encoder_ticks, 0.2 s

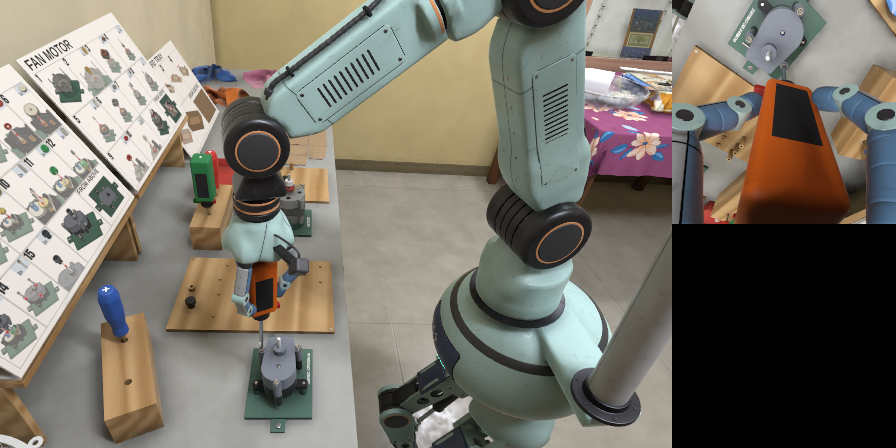R joints -11 10 110 -2 52 3, 414 84 207, 0 0 -100, 99 16 0, 40, tips 0 -26 145, 29 16 146, -22 14 145. Torso joints 276. Base. Camera 357 527 671, -9 -80 -60, -100 5 8
1918,2161,3297,2028,2644,2084,40,0,-26,145,29,16,146,-22,14,145,276,0,0,2048

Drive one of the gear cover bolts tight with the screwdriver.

1919,2164,3300,2029,2641,2083,26,0,1,131,-9,-4,123,11,-4,125,276,0,0,2048
